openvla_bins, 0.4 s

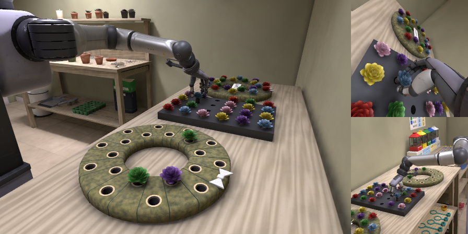R 94 -96 870, 0 92 39, 81 -23 54, 41, tips 13 11 104, 20 64 105, 5 64 105, -8 34 52. Base. Camera 1177, 1 -92 -39

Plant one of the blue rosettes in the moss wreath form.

140 113 65 128 148 137 77 128 128 128 128 128 128 128 128 128 128 128 127 128 128 128
